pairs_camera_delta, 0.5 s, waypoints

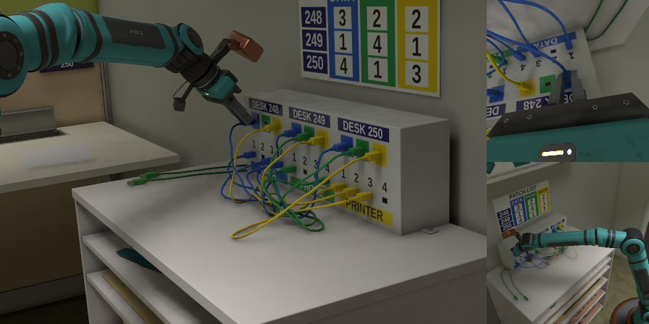R 3 -99 1645, 62 63 46, -47 -18 87, 13. Camera 436, -6 -97 -24

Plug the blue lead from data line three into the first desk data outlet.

position x=+10 y=-1 z=+6 rotation rx=+0.7 ry=+0.3 rz=-1.1 grip=-13
